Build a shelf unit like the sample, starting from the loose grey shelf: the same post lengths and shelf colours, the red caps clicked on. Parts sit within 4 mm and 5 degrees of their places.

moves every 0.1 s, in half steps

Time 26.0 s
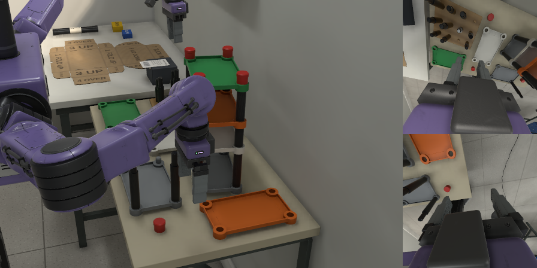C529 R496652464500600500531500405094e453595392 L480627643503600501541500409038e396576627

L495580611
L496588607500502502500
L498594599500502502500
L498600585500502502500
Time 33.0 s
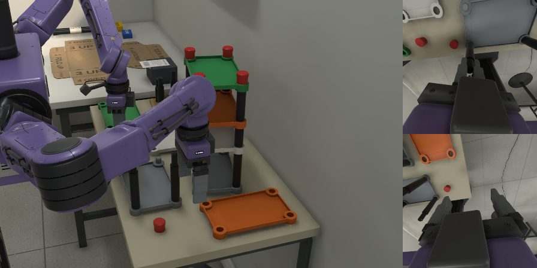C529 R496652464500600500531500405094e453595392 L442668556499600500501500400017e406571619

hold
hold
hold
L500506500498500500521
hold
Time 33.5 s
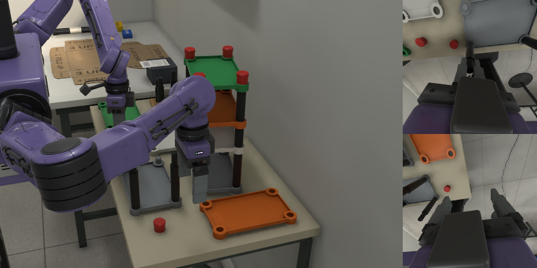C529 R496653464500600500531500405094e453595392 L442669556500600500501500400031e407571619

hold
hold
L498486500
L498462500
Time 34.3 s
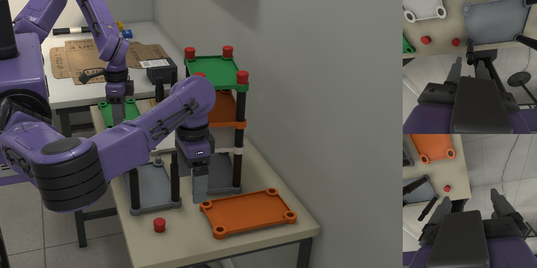C529 R496652464500600500531500405094e453595392 L443659557500600499501499400038e400569620

L530476581503494493500
L539484607502492490500
L544488620502490490500
L547492627502490488500e432552546
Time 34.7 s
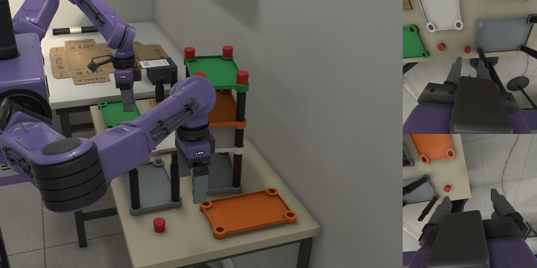C529 R496653464500600500531500405094e453595392 L448655570505600500505500400038e388574628

L549496629504488489500e442556540
L548496631504488489500e449556533
L547498631504488489500e456550526
L548498631504490489500e466544520
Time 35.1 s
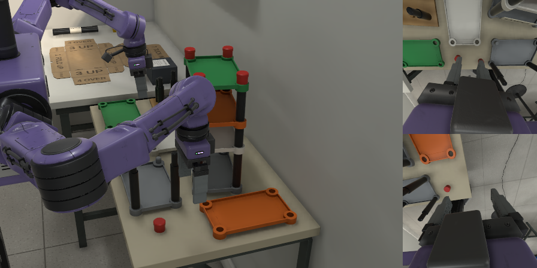C529 R496652464500600500531500405094e453595392 L457654595512599502512500401038e379584634

L548500631506490489500e472540517
L548500631504488489500
L548500631504488489500
L548500633504488489500
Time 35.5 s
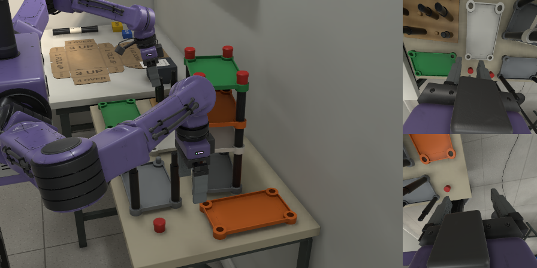C529 R496653464500600500531500405094e453595392 L465654617518598504519501402038e375590637

L546502633504490489500
L548500633505490487500
L548502631505488487500
L548500631505488487500
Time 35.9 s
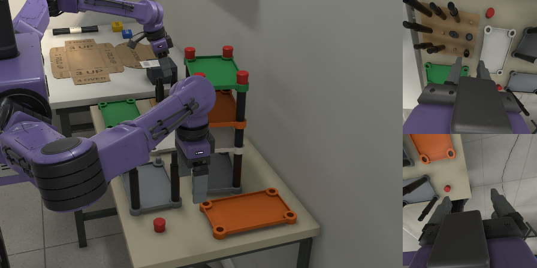C529 R496652464500600500531500405094e453595392 L473654640524597507525501403038e376592637

L548502631505488487500e539504499
L548504631505490487500e545508498
L550504632505490487500e554508496
L550506632505488487500e565508492
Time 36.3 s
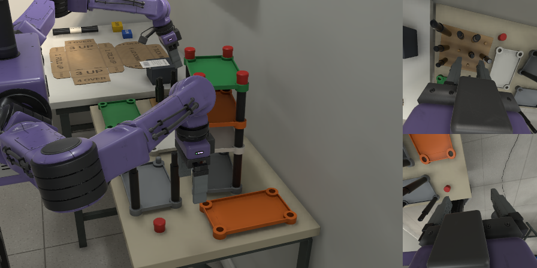C529 R496653464500600500531500405094e453595392 L481655662530595510531500405038e384592637

L549506627505488487500e571518491
L546508621506490489500
L540512603506492491500
L532514579504494491500
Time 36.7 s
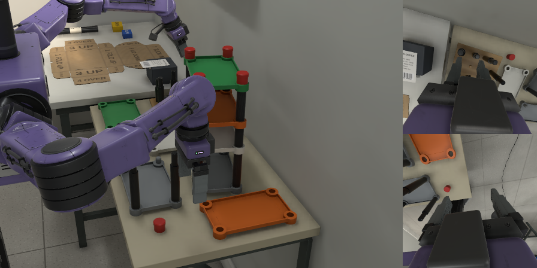C529 R496652464500600500531500405094e453595392 L488656681535593513536500407038e397596635

L521512549
L512506525
L504502509502498498500
hold
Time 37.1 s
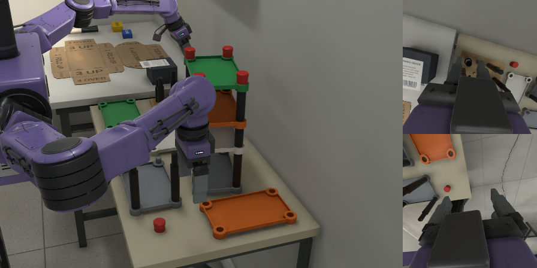C529 R496653464500600500531500405094e453595392 L491658690538592515538499407038e402599633

hold
hold
L500518500
L500536500
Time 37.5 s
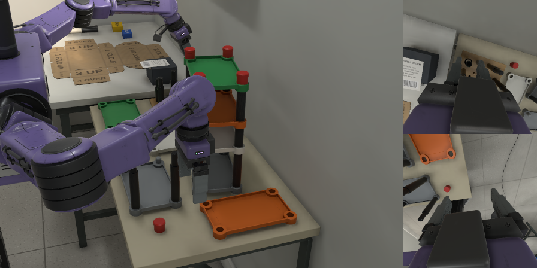C529 R496653464500600500531500405094e453595392 L492658690538591516539500408038e402599633

L500552500
L502554500
L500548500
L500538500
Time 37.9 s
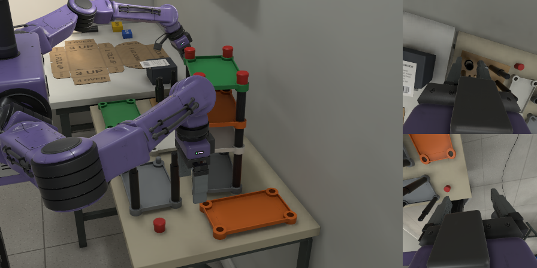C529 R496653464500600500531500405094e453595392 L492667690537591516539500408038e404602633

L498524500
hold
hold
L500500500500500500462
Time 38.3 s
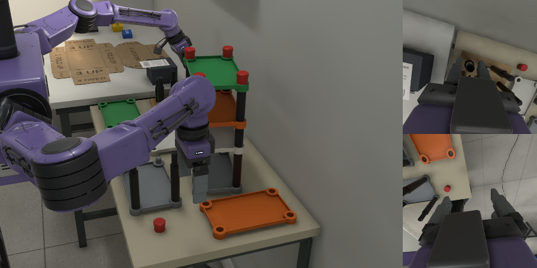C529 R496652464500600500531500405094e453595392 L491670690538591516539500408038e404603633

hold
hold
hold
hold
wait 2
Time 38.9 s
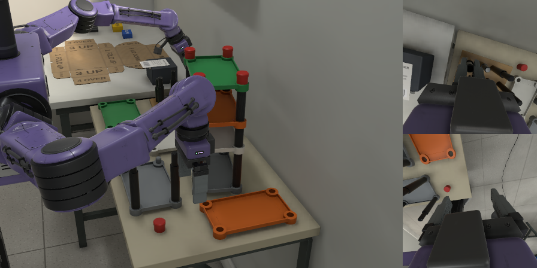C529 R496653464500600500531500405094e453595392 L492670690538591516539500408017e404603633

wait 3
L500476498
L500450498
L500414498
L497392495
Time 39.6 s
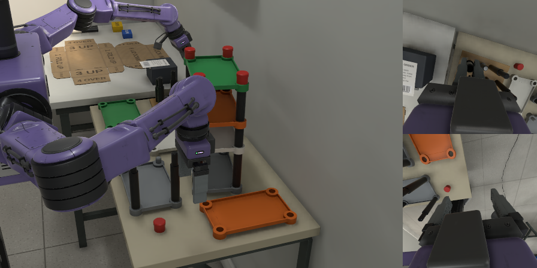C529 R496653464500600500531500405094e453595392 L492664690538591516539500408017e403600633

L495382483e478454500
L494388466e467454502
L490400443e452454505
L486414422e442456505
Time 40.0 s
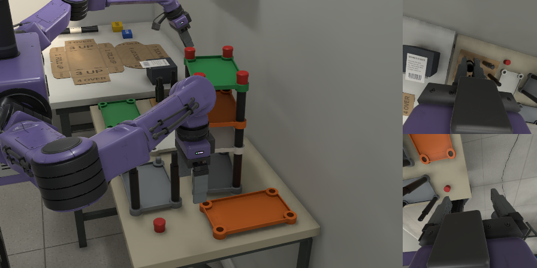C529 R496652464500600500531500405094e453595392 L491644685538591516539500408017e398592634

L482434401e434462506
L479450384e434470506
L477468374e438480507
L476482367
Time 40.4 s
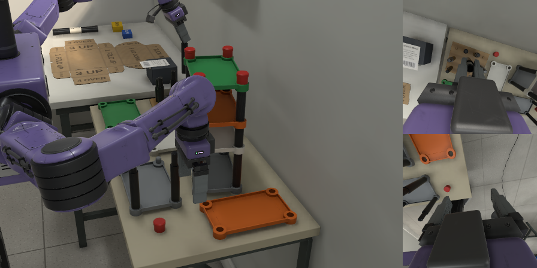C529 R496652464500600500531500405094e453595392 L488635669538591516539500408017e386586635

L477496365
L477504365
L477512365
L476518367e482494499
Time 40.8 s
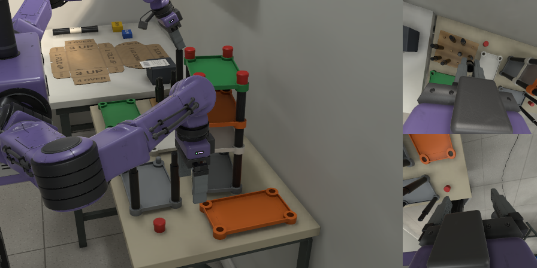C529 R496653464500600500531500405094e453595392 L484633646538591517539501408017e379584635

L476524367e491492496
L476526367e499488494
L476530367e508478489
L476532367e517472487
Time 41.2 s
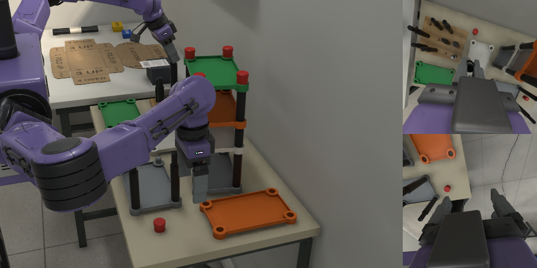C529 R496652464500600500531500405094e453595392 L480638621538591516539501408017e378582634

L478536370e528468483
L477538372e537464478
L477540374e546460472
L477542374e554456463
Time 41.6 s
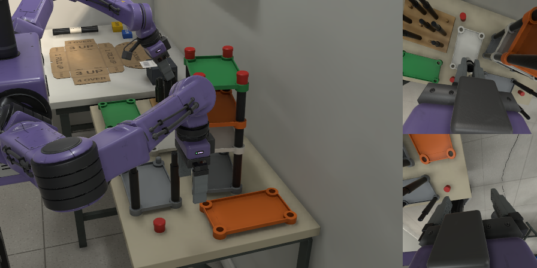C529 R496652464500600500531500405094e453595392 L476643601538591517539501408017e384576630

L477546374e563456457
L477548376e573456449
L478550382e578462443
L480548392e576468441
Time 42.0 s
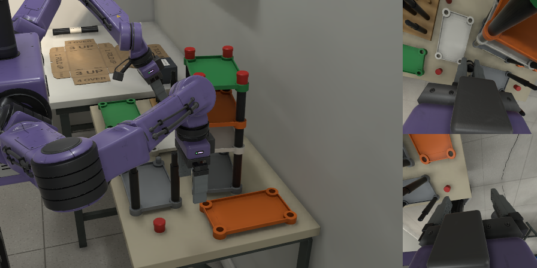C529 R496652464500600500531500405094e453595392 L472652577538591517539501408017e396568621

L485544416e565480449
L491534441e550490463
L494522466
hold
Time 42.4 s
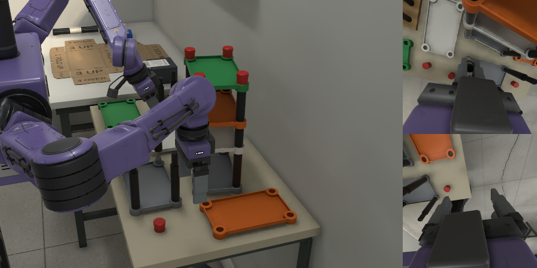C529 R496653464500600500531500405094e453595392 L470658565538591516539500408017e405565614

hold
hold
hold
L500516502
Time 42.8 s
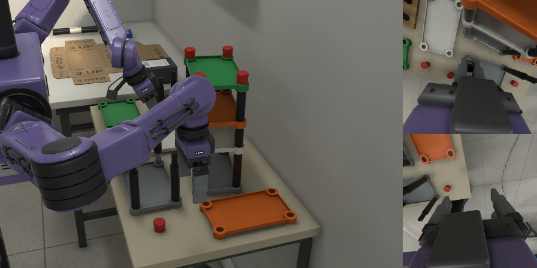C529 R496653464500600500531500405094e453595392 L470659565538591516539500408017e406565614

L502530502
L502542502
L502542500
L500538500
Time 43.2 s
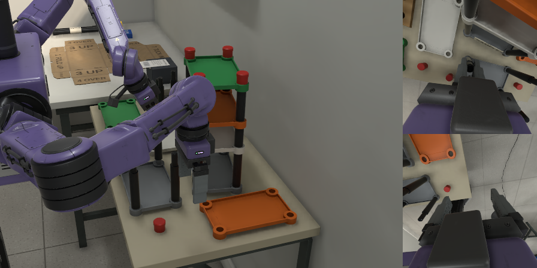C529 R496653464500600500531500405094e453595392 L470665565538591516539500408017e409567613

L498532500
L498520500
hold
hold
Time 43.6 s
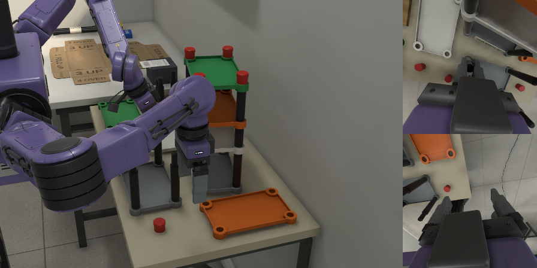C529 R496652464500600500531500405094e453595392 L470668565538591516539500408017e412568612

hold
L500504500500500502521
hold
hold
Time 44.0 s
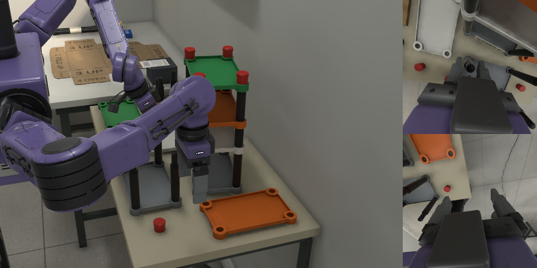C529 R496653464500600500531500405094e453595392 L470669565538591516539500408038e412568612

hold
L500496500
L500476500e484498509
L500454502
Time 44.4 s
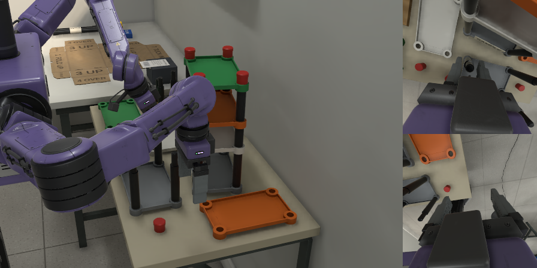C529 R496653464500600500531500405094e453595392 L470667565537591516539500408038e411568612

L499436504
L499428508
L501440518497502504500
L502460533497502507500
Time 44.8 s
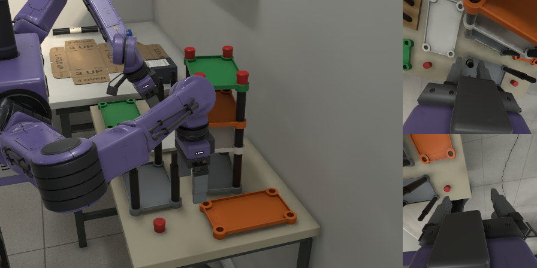C529 R496652464500600500531500405094e453595392 L470656567537592515538500408038e404565614

L504490556496502511500e465528546
L502514576495502515496e470544553
L503540592494504519500e473558558
L503558602492504521497
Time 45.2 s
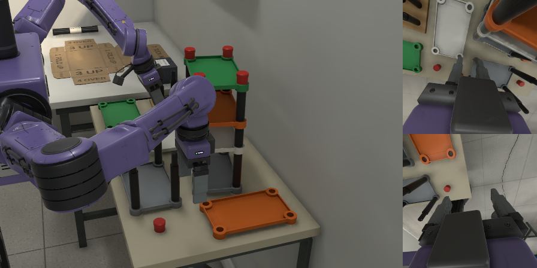C529 R496652464500600500531500405094e453595392 L470657578530595512537500407034e398571623

L503570604492504523500
L501576602492504521496
L501580600494504521500e496558532
L502584598494504519497e503558525
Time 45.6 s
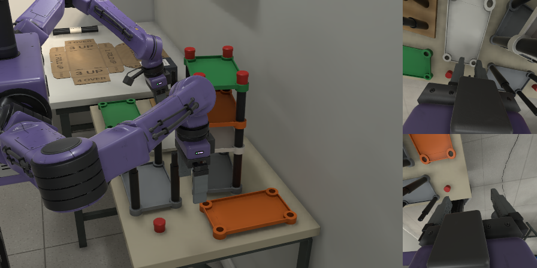C529 R496652464500600500531500405094e453595392 L471672598515599506534500406024e395582630

L503588594494504519500e511552518
L501590592495504517500e516552513
L502586584495504517500e521546508
L502580576495504515500e526546505
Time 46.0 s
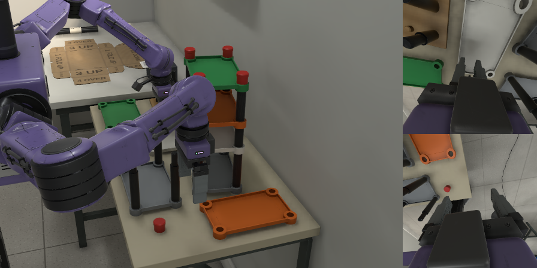C529 R496653464500600500531500405094e453595392 L471686612506600502532500405024e398591633

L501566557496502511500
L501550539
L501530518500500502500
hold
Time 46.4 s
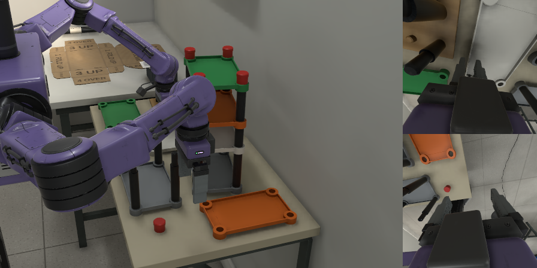C529 R496653464500600500531500405094e453595392 L471696620500600500531500405024e401596633

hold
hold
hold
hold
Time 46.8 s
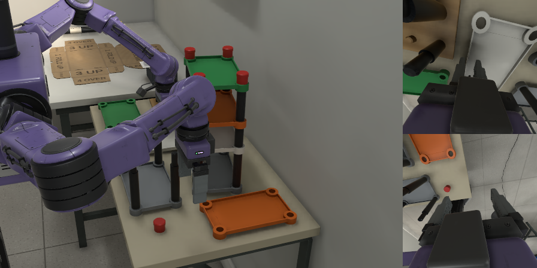C529 R496653464500600500531500405094e453595392 L471696620500600500531500405024e401596633

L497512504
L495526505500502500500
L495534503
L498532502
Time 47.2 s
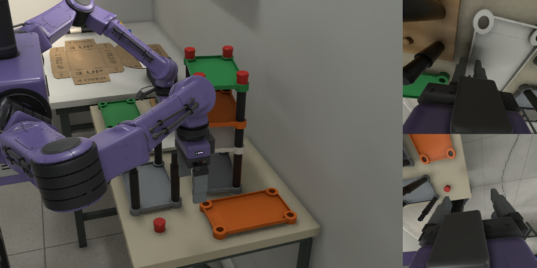C529 R496652464500600500531500405094e453595392 L471700620500600500530500405024e402598633

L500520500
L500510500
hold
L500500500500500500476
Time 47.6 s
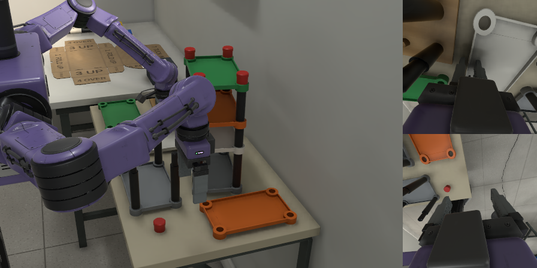C529 R496652464500600500531500405094e453595392 L471702620500600500530500405024e403599633

hold
hold
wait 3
L500474500
L500446500e477482506
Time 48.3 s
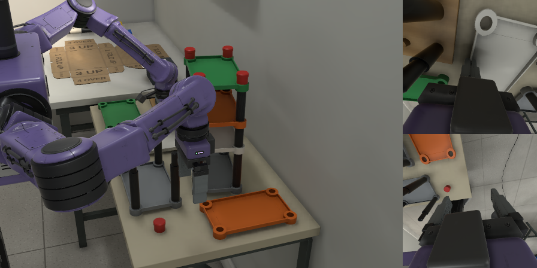C529 R496653464500600500531500405094e453595392 L471701620500600500530500405003e403598633

L500408500e464468507
L500384500e460460505
L500368500e459456502
L498362498
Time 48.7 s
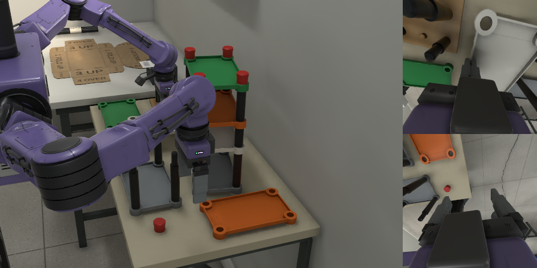C529 R496652464500600500531500405094e453595392 L471686621501600500530500405003e396592634

L500358500
L498358500
L500358500e474456489
L500358500e478458488
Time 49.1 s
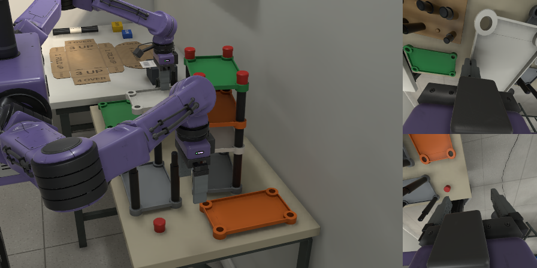C529 R496653464500600500531500405094e453595392 L471662620501600500530500405003e390584633

L500358500e483458484
L500358500e488452479
L500358498e493450474
L500358498e497450471
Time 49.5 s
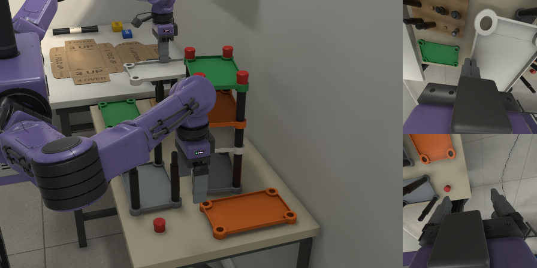C529 R496652464500600500531500405094e453595392 L471635621500600500530500405003e387576630

L500362498e500450467
L498370498e502452466
L497392493500496500500
L495416485500492500500
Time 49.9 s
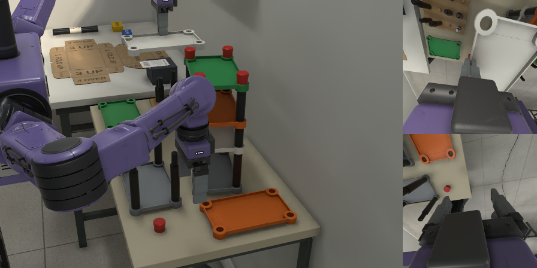C529 R496653464500600500531500405094e453595392 L471612620500600500530500405003e387568624

L490438466500482500500
L484450446500472500500
L479458427500462500500
L475464418498456500500e480462468
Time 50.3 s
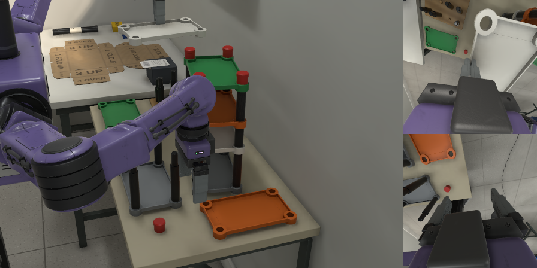C529 R496653464500600500531500405094e453595392 L469603612500600501544500410003e386561618

L472470411498454500500e482474476
L472474411498454500500e487484485
L472480411498454500500e492490490
L474484412498452500500e495492493
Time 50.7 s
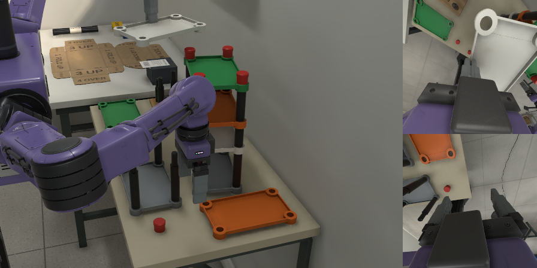C529 R496653464500600500531500405094e453595392 L465598599501600501565500424003e383557615

L474488412498452500500e499494494
L472492409498452500500e501496494
L472498411498454500500e505496493
L472504411498454500500e509496494
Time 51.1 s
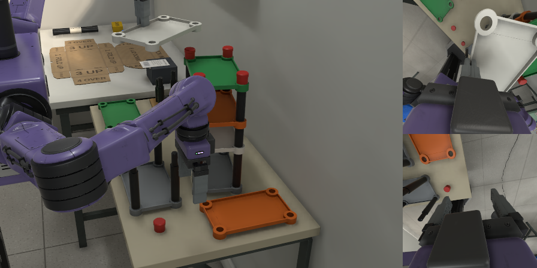C529 R496653464500600500531500405094e453595392 L460597583501600501584500445003e383556613

L474510412498454500500e511496494
L474516412498452500500e511490486
L472522411498452500500e505482474
L472530409498452500500e498474465
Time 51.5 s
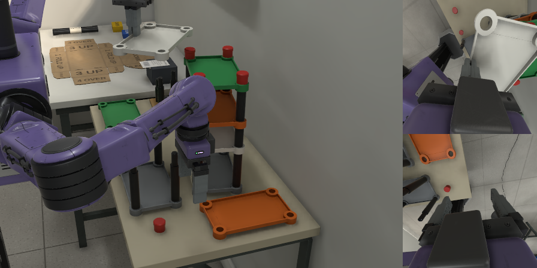C529 R496653464500600500531500405094e453595392 L455599566501600501597499475003e384554611

L472542411498454500500e500472459
L472556411498454500500e502472456
L474574414498454500500e507474454
L475590418498456498500e513476452
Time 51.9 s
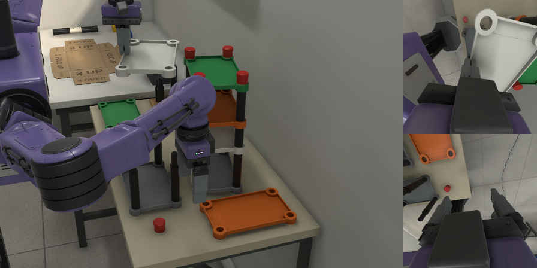C529 R496653464500600500531500405094e453595392 L450608550501600501600499503003e385549603

L479606427498460498500e521480451
L481618437498466498500e525478442
L485628450498474500500e530480437
L489632463498480500500e535484431
